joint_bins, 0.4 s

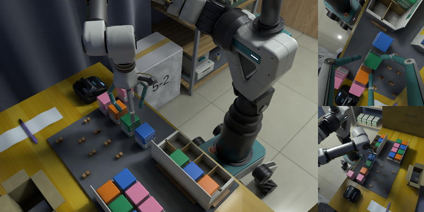R joints 130 47 -110 116 -74 83 -125, 472 -137 111, 0 0 -100, 99 16 0, 68, tips 0 -40 200, 35 20 199, -35 20 199. Torso joints 186. Base. Camera 708 423 822, -35 -56 -75, -84 54 -1

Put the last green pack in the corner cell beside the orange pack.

121 128 126 130 121 123 130 101 128 128 128 128 128 128 128 128 128 128 128 128 128
